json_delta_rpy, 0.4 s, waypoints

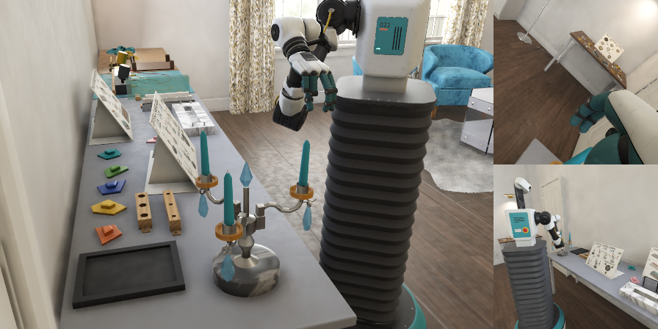R 428 -156 403, 20 15 -97, 70 67 25, 60, tips 15 9 125, 23 84 125, 6 84 126, -10 40 66, -21 39 59. Base. Camera 1474 -28 697, -88 -26 -40, -29 96 0

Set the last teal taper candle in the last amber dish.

{"done": true}
